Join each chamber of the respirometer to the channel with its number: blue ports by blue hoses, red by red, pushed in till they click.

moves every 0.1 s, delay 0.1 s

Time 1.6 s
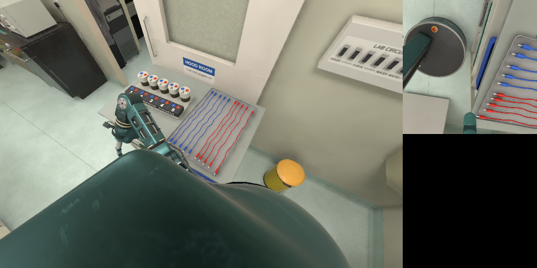C560 R426659329500600500574500568148t500416653i573542653m427542653e475625291 E547560

hold
B500500498
B499500492
B499500483
B498500474
R501500500 B497500467
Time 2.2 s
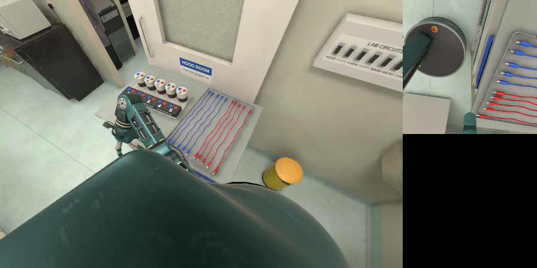C560 R426659329500600500574500568148t500416653i573542653m427542653e475625291 E547560

B496500459
B496500452
B496500446
R501500500 B496500440
B495500435
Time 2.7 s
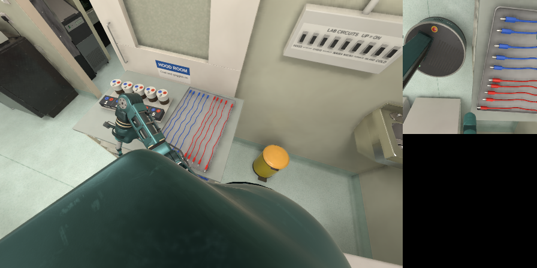C560 R426660330500600500574500568148t500416653i573542653m427542653e475625291 E547560

B494500430
B494500425
R500499500 B494501421
B493501420
B493501418
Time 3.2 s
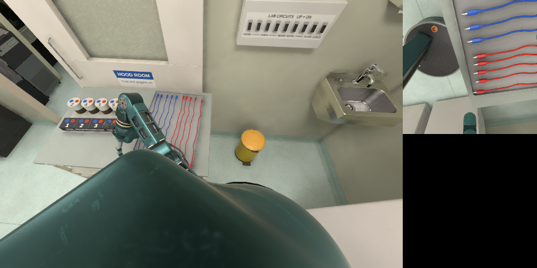C560 R426659330500600500574500568148t500416653i573542653m427542653e473625291 E547560

B493501417
B493501416
B494501418
B494501420
B494501423
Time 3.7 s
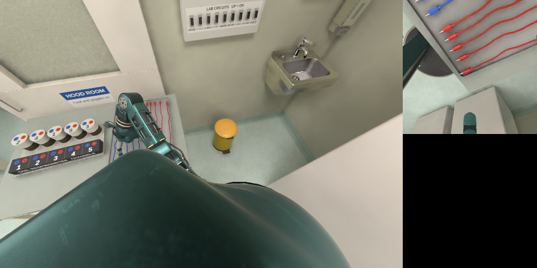C560 R426659330500600500574500568148t500416653i573542653m427542653e473625291 E547560

B494501426
B494501429
B495501434
B495500440
B496500446
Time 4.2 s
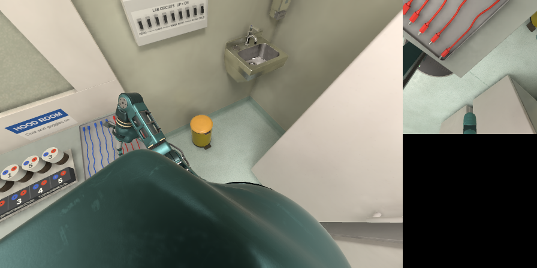C560 R426659330500600500574500568148t500416653i573542653m427542653e475625291 E547560

B496500452
R499500499 B497500459
B497500466
B498500474
B499500482
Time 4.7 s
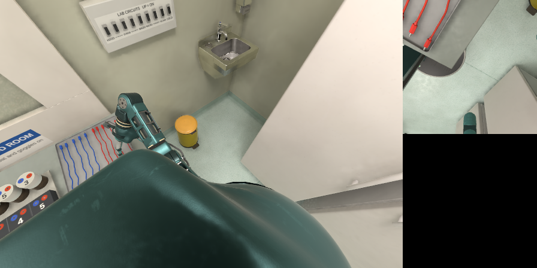C560 R426659330500600500574500568148t500416653i573542653m427542653e475625291 E547560

R499500500 B500500491
B498500497
R500500500 B493500500
B485500501
B477500501
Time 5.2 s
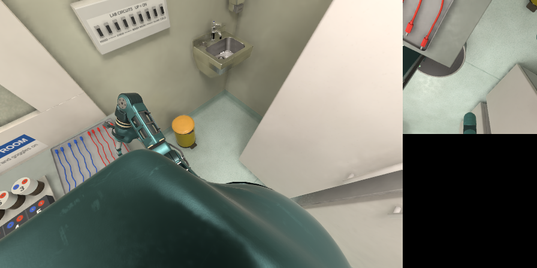C560 R425659329500600500574500568148t500416653i573542653m427542653e474624291 E547560

B470500501
B463500501
B457500501
B451500501
B445500501
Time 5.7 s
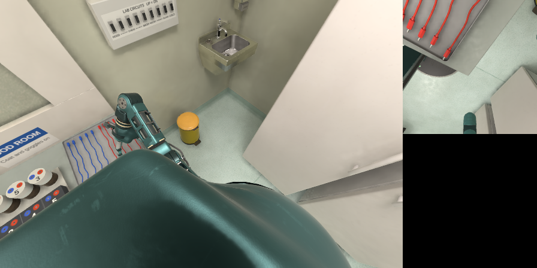C560 R425659329500600500574500568148t500416653i573542653m427542653e477625293 E547560

B440500501
B436500500
B433500500
B431500500
B429500500
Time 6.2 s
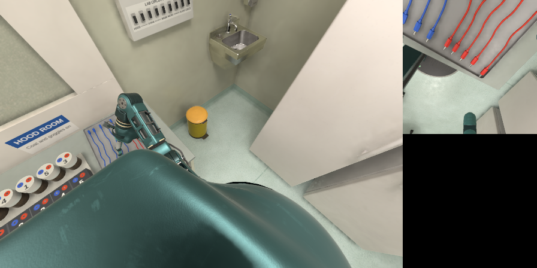C560 R426659329500600500574500568148t500416653i573542653m427542653e478625294 E547560

B429500500
B429500500
B430500500
B431500500
B434500500
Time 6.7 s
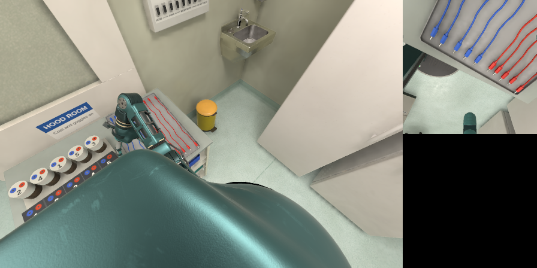C560 R426659329500600500574500568148t500416653i573542653m427542653e475625291 E547560

B438500500
B442500500
B446500500
B452500500
B459500500
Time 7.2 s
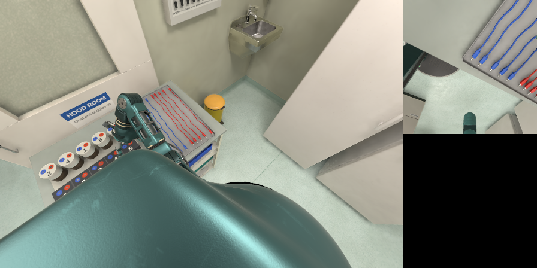C560 R426659330500600500574500568148t500416653i573542653m427542653e477625293 E547560

B466500500
B472500500
B479500500
B488500500
B495500500
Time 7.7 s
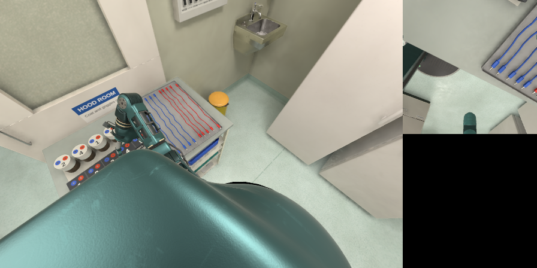C560 R426659330500600500574500568148t500416653i573542653m427542653e476625292 E547560

B500500502
B501500508
B501500516
B501500523
R498500498 B501500530
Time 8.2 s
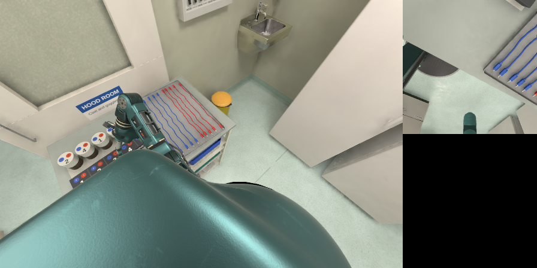C560 R425659329500600500574500568148t500416653i573542653m427542653e474625291 E547560

B502500536
B502500542
B502500547
R500500500 B502500553
B503500559
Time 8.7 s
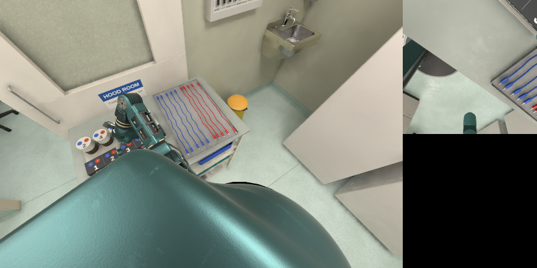C560 R425659329500600500574500568148t500416653i573542653m427542653e474625291 E547560

B503500563
B504500568
B504500571
B504500575
B503500578
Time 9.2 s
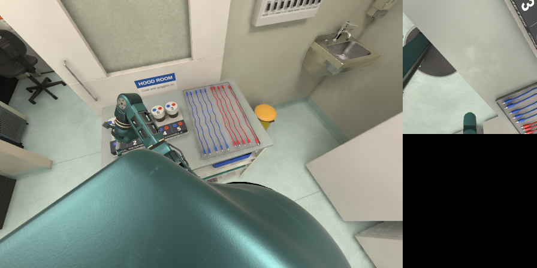C560 R425659329500600500574500568148t500416653i573542653m427542653e476625291 E547560

B504500580
B504500582
B504501585
B504501585
B504501585
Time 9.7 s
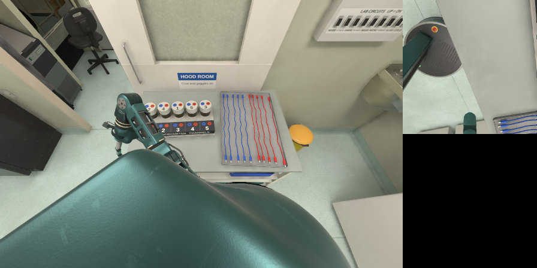C560 R425659329500600500574500568148t500416653i573542653m427542653e477625291 E547560

B504501585
B504501584
B504501583
B504500581
B504500579
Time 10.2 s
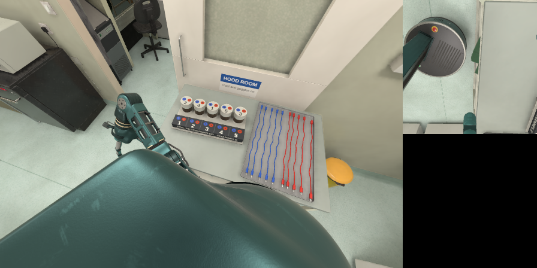C560 R425659329500600500574500568148t500416653i573542653m427542653e476625291 E547560

B504500577
B504500573
B503500569
B503500565
B503500560
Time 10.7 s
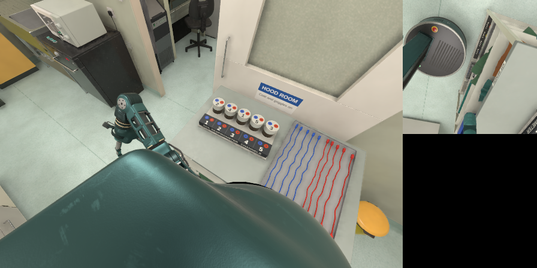C560 R425659329500600500574500568148t500416653i573542653m427542653e476625291 E547560

B503500555
B502500550
B502500544
B502500538
B502500532
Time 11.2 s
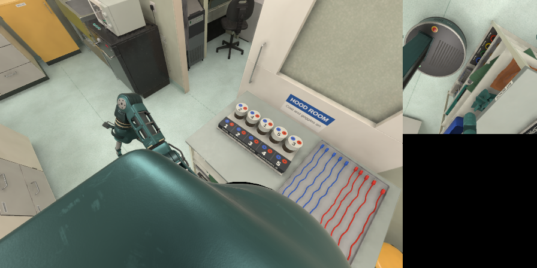C560 R425659329500600500574500568148t500416653i573542653m427542653e475625291 E547560

B501500526
R501500501 B501500519
B500500512
hold
R501499500
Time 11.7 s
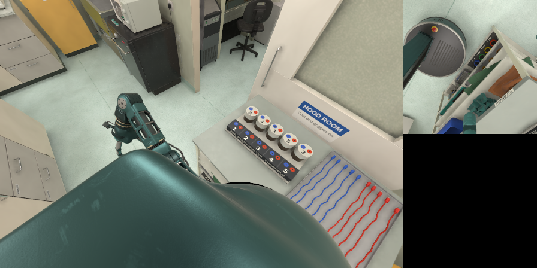C560 R425660329500600500574500568148t500416653i573542653m427542653e475624291 E547560

hold
hold
hold
hold
hold
E495500
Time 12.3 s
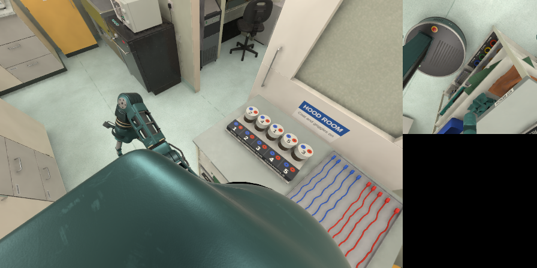C560 R426659329500600500574500568148t500416653i573542653m427542653e475625291 E547560

E476498
E446495
E412491
E384489
E367487
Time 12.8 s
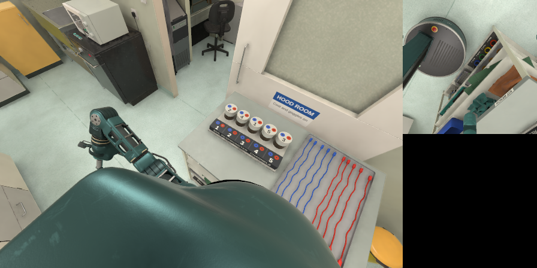C558 R405660308500600500555500584148t500416653i573542653m427542653e462625283 E533558

E365487
E377488
E403491
E438494
hold
